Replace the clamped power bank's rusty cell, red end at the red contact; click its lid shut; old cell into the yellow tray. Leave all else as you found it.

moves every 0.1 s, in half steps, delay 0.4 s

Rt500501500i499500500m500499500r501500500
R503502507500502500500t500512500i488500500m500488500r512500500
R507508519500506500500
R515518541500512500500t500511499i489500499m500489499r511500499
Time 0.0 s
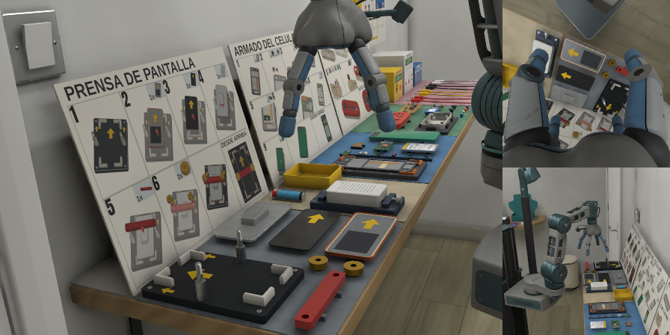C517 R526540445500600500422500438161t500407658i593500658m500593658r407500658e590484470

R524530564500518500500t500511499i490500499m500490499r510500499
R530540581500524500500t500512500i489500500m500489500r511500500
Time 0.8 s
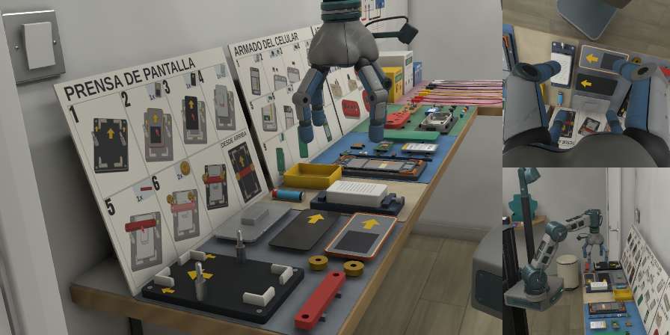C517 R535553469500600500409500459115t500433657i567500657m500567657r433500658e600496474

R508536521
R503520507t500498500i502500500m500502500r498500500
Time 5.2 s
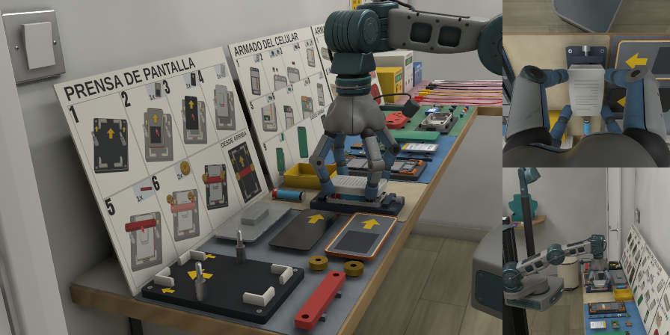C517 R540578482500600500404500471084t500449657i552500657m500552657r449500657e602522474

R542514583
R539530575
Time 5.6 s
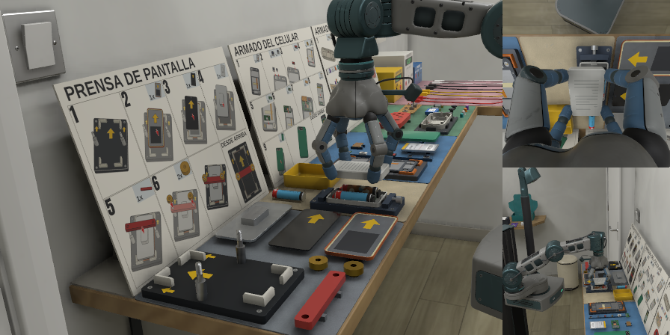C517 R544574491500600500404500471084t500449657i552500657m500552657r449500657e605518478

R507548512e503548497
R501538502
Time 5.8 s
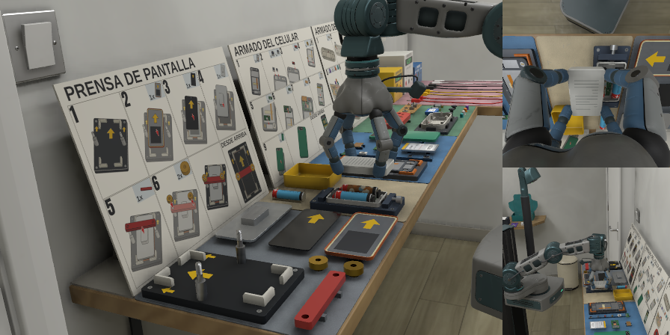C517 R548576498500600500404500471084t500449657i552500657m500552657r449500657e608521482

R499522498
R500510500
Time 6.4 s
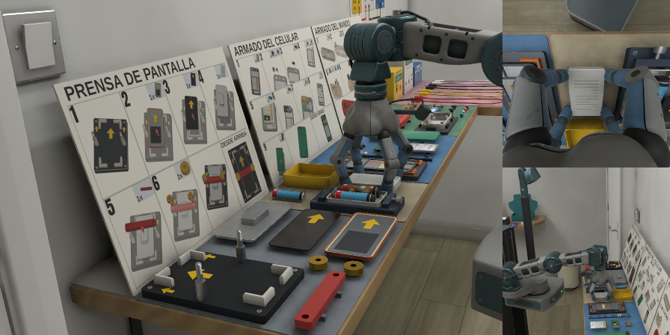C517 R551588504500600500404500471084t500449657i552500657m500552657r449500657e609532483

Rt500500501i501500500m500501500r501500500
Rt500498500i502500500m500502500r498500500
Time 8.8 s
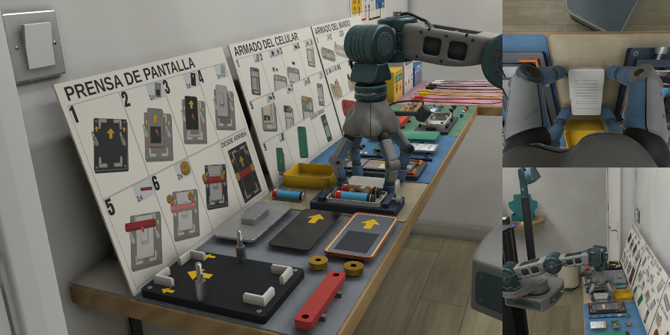C517 R551586504500600500404500471096t500442657i558500657m500557657r442500657e609529483

R466480432t500511500i488500500m500488500r511500500
R467494435t500511500i488500500m500488500r511500500
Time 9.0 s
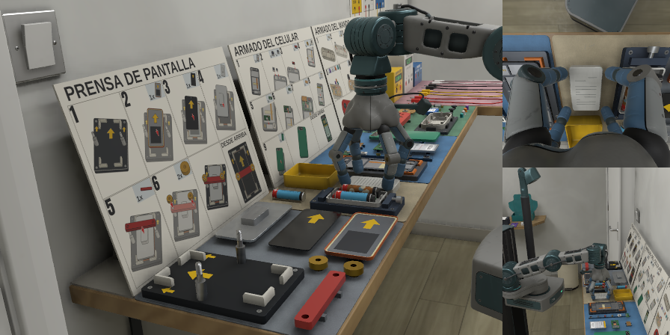C517 R551582503500600500404500471083t500449657i552500657m500551658r448500657e609524482

R475506452t500511500i488500500m500488500r511500500
R484512470t500507500i493500500m500496500
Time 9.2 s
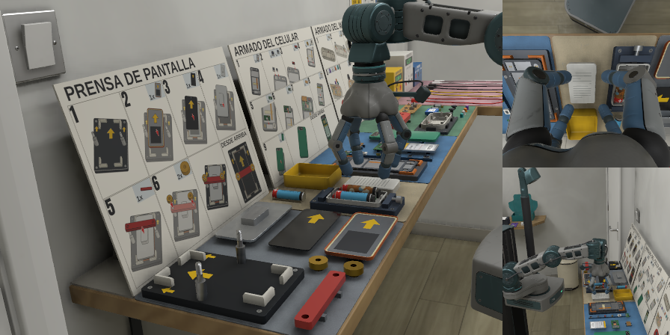C517 R548576497500600500404500471066t500458657i543500658m500543658r457500657e607520480

R493508488t500505498i491500497m500491497r508500497
Rt500503500i496500500m500496500r504500500
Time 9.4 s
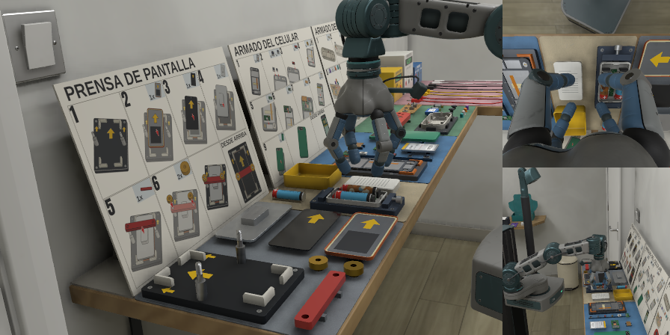C517 R544575490500600500404500471052t500465657i536500658m500536658r463500657e605519477

Rt500505499i491500497m500491497r508500498
Rt500511496i482500492m500482492r517500493
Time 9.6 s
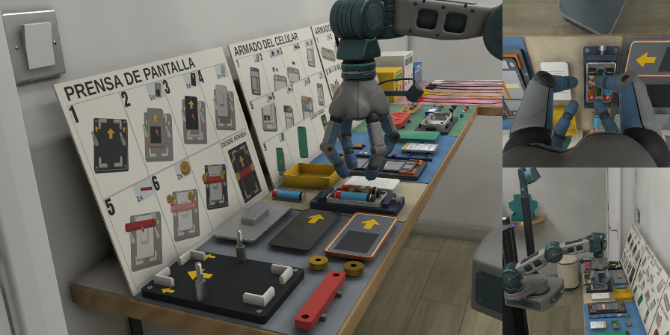C517 R542576487500600500404500471041t500470657i531500658m500531658r468500657e604520476

Rt500501500i498500500m500498500r502500500
Rt500505498i492500497m500492497r508500497
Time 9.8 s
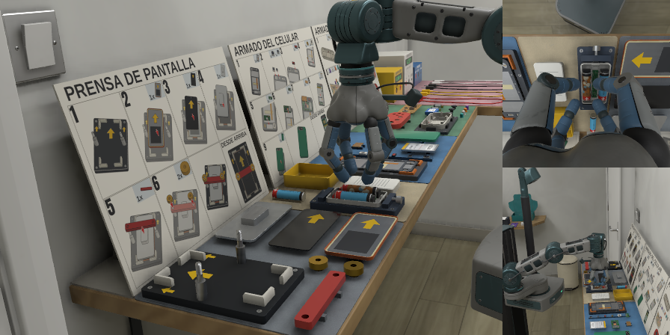C517 R542577486500600500404500471034t500473656i526500656m500526656r473500656e604520475

Rt500494503i511500505m500510505r491500505
hold
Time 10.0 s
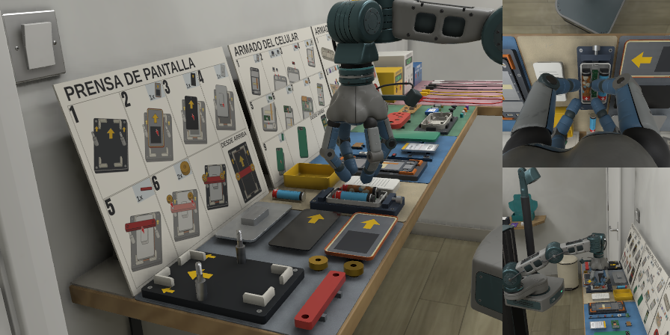C517 R542577486500600500404500471023t500478655i520500654m500520654r479500655e604520475

R500502500
R500512500
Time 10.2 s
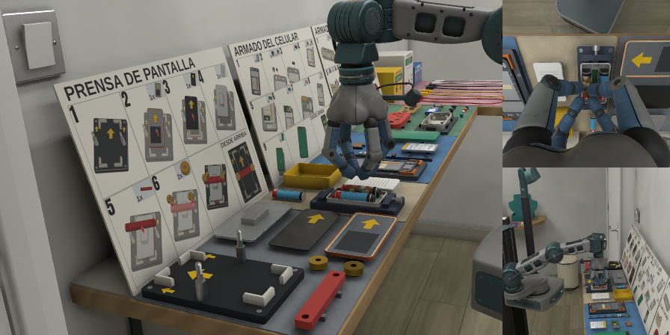C517 R542577486500600500404500471019t500479655i517500653m500517653r482500654e604520475

R502522499
R502526499
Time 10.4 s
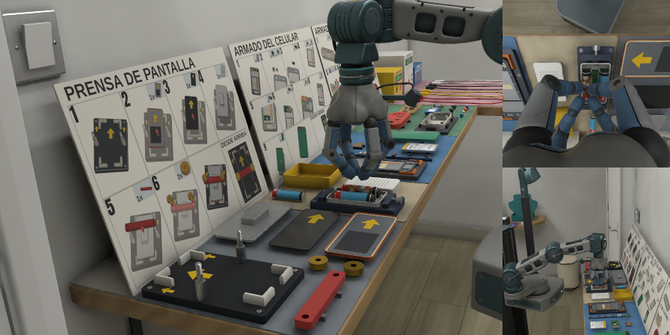C517 R542577486500600500404500471026t500476656i522500656m500522656r478500656e604520475

R500522500
R500514500
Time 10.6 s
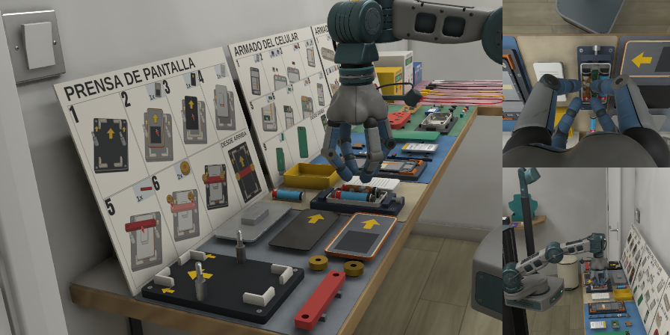C517 R542577486500600500404500471031t500475657i525500657m500525657r475500657e604521475

hold
R500500500
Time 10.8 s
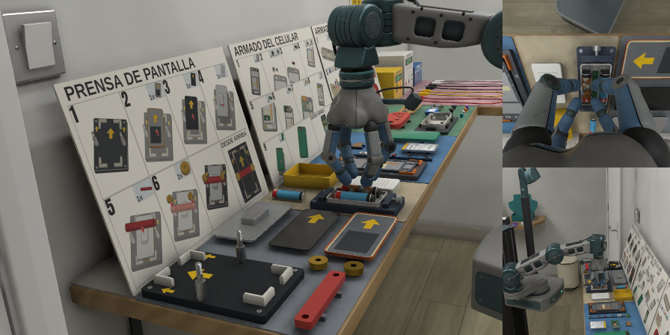C517 R542580486500600500404500471032t500475657i526500657m500525657r475500658e603524475

Rt500504500i496500500m500496500r505500500
hold
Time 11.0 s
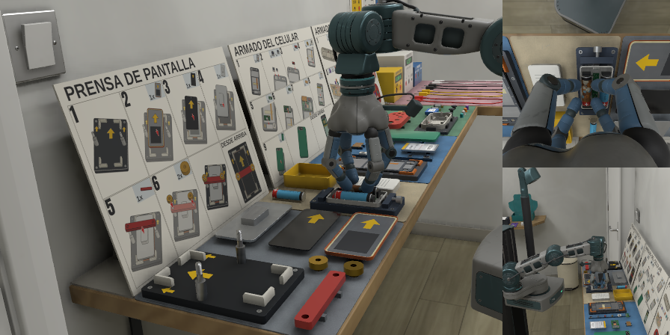C517 R542582486500600500404500471032t500475657i526500657m500525657r475500658e603526475

Rt500504500i495500500m500495500r505500500
Rt500504500i495500500m500495500r505500500
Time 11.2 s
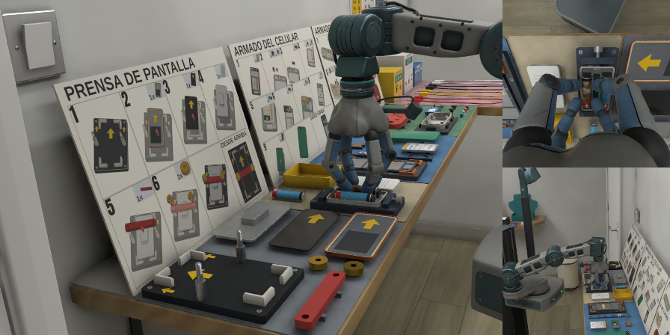C517 R542582486500600500404500471032t500475657i526500657m500525657r475500658e603526475

Rt500504500i496500500m500495500r505500500
Rt500504500i495500500m500501500r501500500
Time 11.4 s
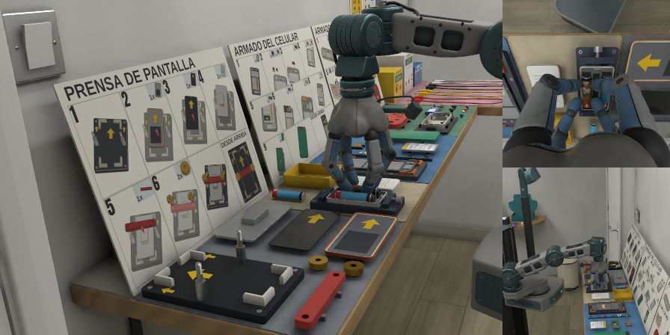C517 R542582486500600500404500471028t500476657i524500657m500524657r476500658e603526475

Rt500504498i492500497m500492496r509500496
Ri493500496r509500495
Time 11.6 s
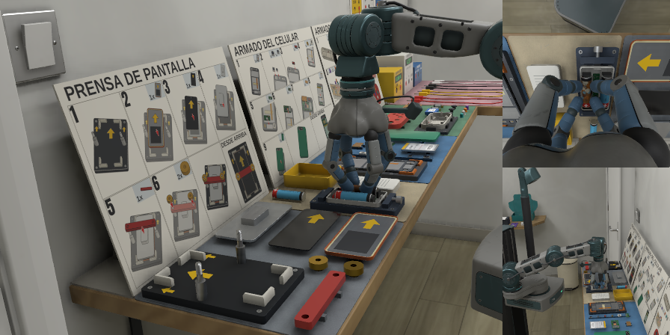C517 R542582486500600500404500471023t500479657i521500657m500521658r479500658e603526475

hold
Rr506500497
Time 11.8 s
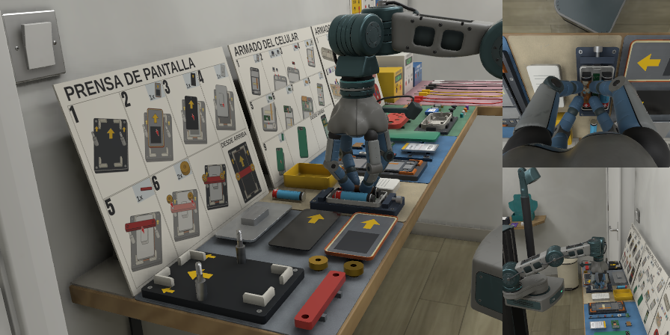C517 R542582486500600500404500471020t500481658i520500658m500520658r480500658e603526475

Ri494500497m500493497r507500497
Rt500504498i492500496m500491496r509500496
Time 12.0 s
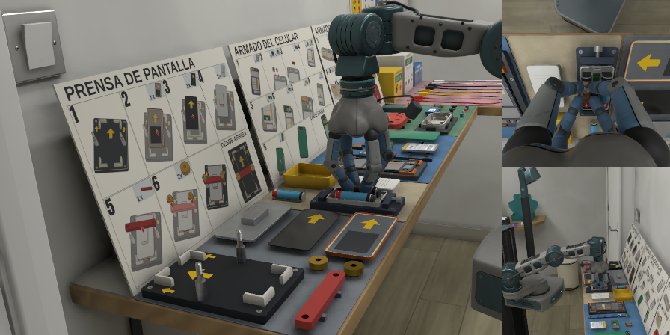C517 R542582486500600500404500471018t500482657i518500657m500519657r482500657e603526475

Ri491500496m500490496r510500495
R500500500t500505497i490500495m500489495r511500494
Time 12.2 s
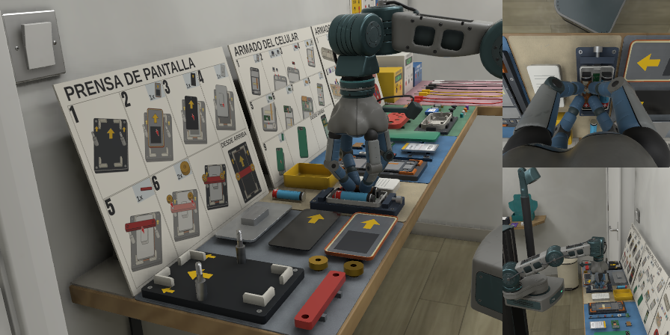C517 R542582486500600500404500471018t500482656i518500657m500519657r482500657e603526475

R500494500t500506497i489500494m500488494r512500494
R500486500t500507497i488500494m500487493r514500493
R499474503t500507496i487500493m500486492r515500492
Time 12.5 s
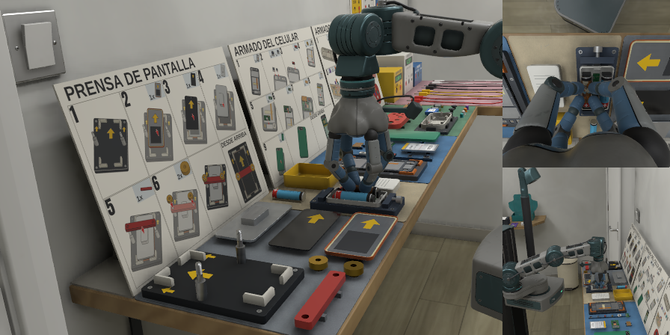C517 R542582486500600500404500471018t500482656i518500657m500518657r482500657e603526475

R496466508t500508496i486500493m500484492r516500492
R486470525t500509495i484500492m500483491r517500491
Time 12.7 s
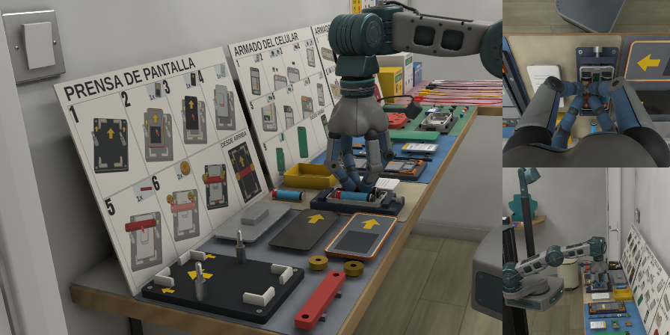C517 R542582486500600500404500471017t500482656i518500656m500518657r482500657e603525475

R474480546
R461488568t500511495i482500491m500481490r519500490
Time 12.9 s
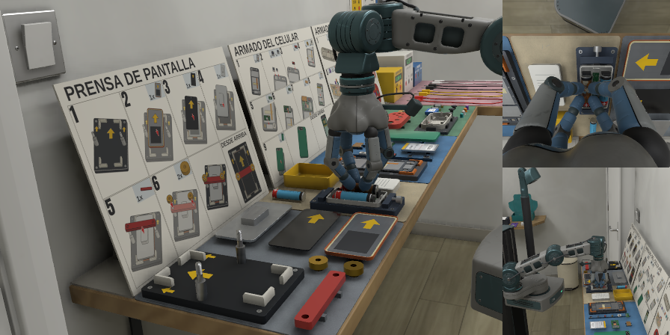C517 R542578486500600500404500471017t500482656i518500656m500518657r483500657e603523475

R455492581i481500490m500480489r520500489
R453496586t500512494i480500489m500479488r521500488
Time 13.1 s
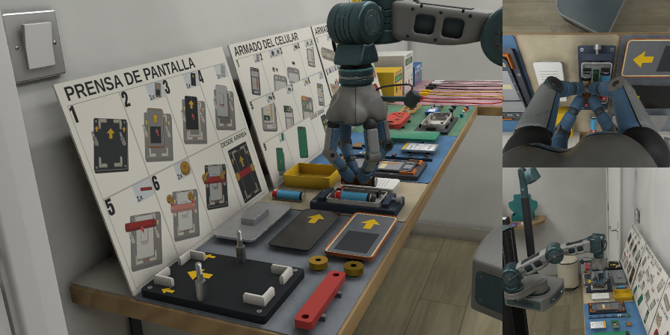C517 R541576488500600500404500471017t500482656i518500656m500518657r483500657e603519478

R453500586t500513493i479500488m500478487r522500487
R457504578i478500487m500477487r524500486
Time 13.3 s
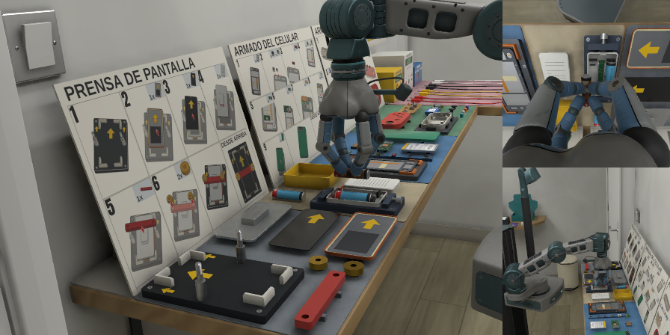C517 R536574497500600499404500471017t500482656i518500656m500518657r483500657e600518483

R462508565t500514492i477500486m500476486r525500485
R474510546t500515492i476500485m500475485r526500484
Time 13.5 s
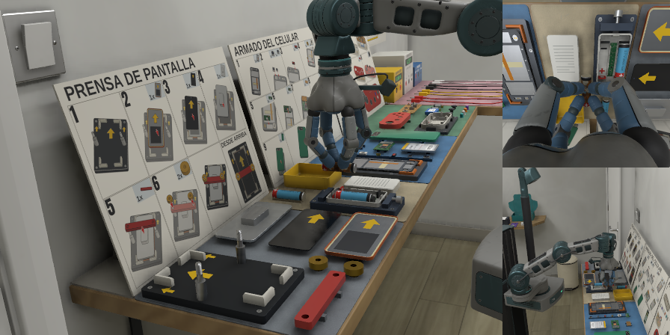C517 R531574507501600499404500471017t500482656i518500657m500518657r483500657e596517490

R485510527t500516491i475500484m500474484r527500483
R494508513i474500484m500473483
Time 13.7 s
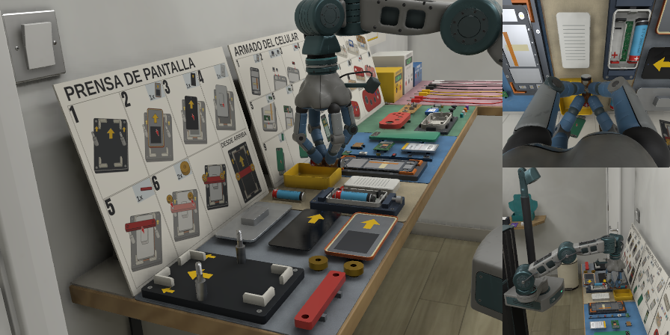C517 R528575513501600499404500471017t500482656i518500656m500518657r483500657e591517496

R498502505t500517490i473500482m500472482r529500481
hold
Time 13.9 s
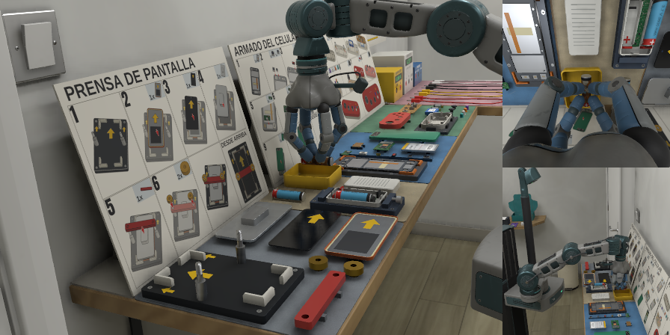C517 R525576519501600499404500471017t500482656i518500656m500518657r483500657e588519499

hold
hold
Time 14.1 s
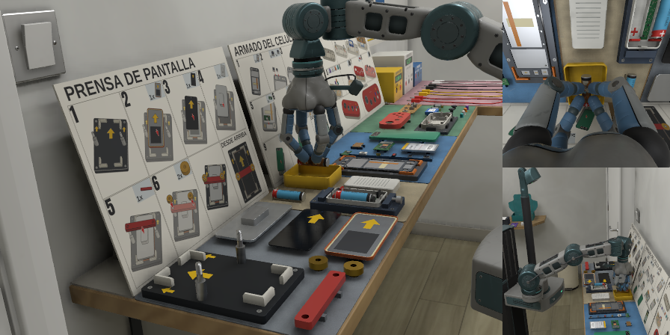C517 R524577520500600500404500471017t500482656i518500656m500518657r483500657e587520500

R500510500
R500520500
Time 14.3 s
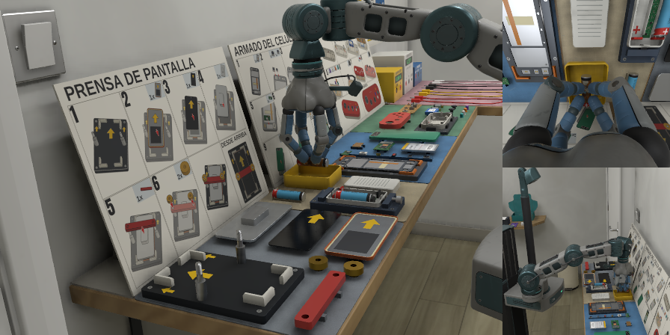C517 R524577520500600500404500471017t500482656i518500656m500518657r483500657e587520500

R502530499
R502534499
R500530500
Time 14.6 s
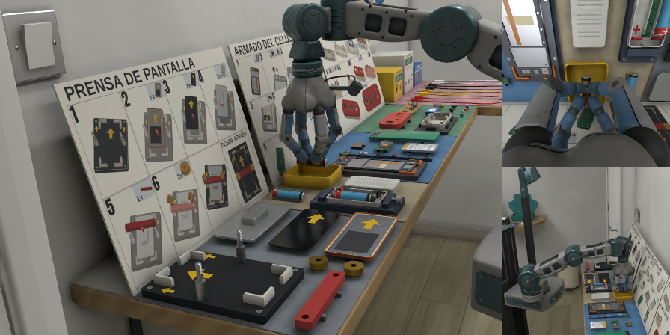C517 R524577520500600500404500471017t500482656i518500656m500518657r483500657e587521500

R500520500
hold
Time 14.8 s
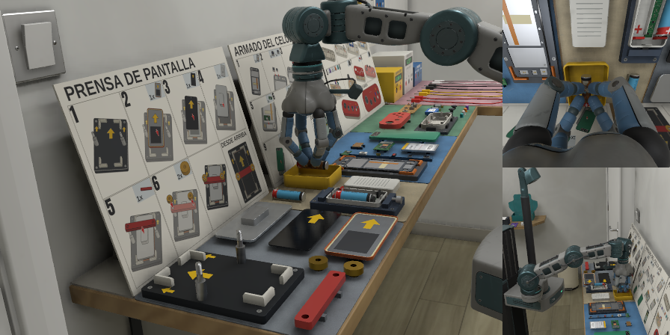C517 R524580520500600500404500471017t500482656i518500656m500518657r483500657e587524500

R500502500
hold
